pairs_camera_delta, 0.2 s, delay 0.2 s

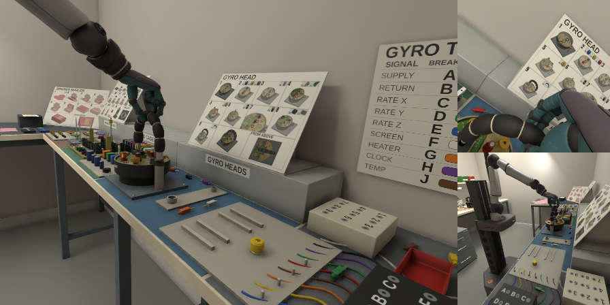R -232 -107 739, 9 93 35, 73 -30 61, 19, tips 15 29 124, 24 62 125, 4 62 125, -10 42 56, -22 42 51. Base. Camera 1081, 7 -97 -21

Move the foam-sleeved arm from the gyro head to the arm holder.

position x=+1 y=-12 z=-2 rotation rx=-0.1 ry=+0.0 rz=+0.0 grip=-15 thumb thumb_x=+7 thumb_y=+48 thumb_z=-28 index index_x=-5 index_y=-26 index_z=-12 middle middle_x=+1 middle_y=-25 middle_z=-13 ring ring_x=+0 ring_y=+0 ring_z=+0 little little_x=+0 little_y=+0 little_z=+0 | base forward=+0 left=+0 turn_left=+0.0
